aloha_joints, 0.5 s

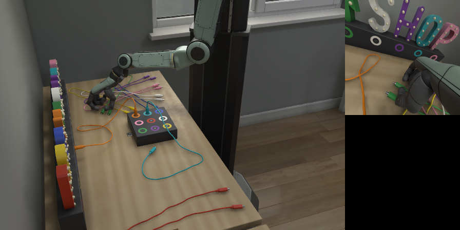R joints 92 1 79 24 -48 -20, 154 -485 6, 21 4 -98, 19 -98 0, 10, tips 22 36 128, 23 77 130, 8 52 90, -13 49 80. Torso joints 790. Base. Camera 1377 190 840, -81 -22 -53, -26 97 -1
[1.610, 0.025, 1.384, 0.412, -0.845, -0.343, 0.08, 0.022, 0.036, 0.128, 0.023, 0.077, 0.130, 0.008, 0.052, 0.090, -0.013, 0.049, 0.080, 0.790, 0.000, 0.000, 0.000]

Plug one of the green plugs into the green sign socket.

[1.591, 0.065, 1.330, 0.386, -0.812, -0.292, 0.09, 0.021, 0.035, 0.128, 0.023, 0.078, 0.130, 0.008, 0.052, 0.089, -0.013, 0.049, 0.080, 0.790, 0.000, 0.000, 0.000]
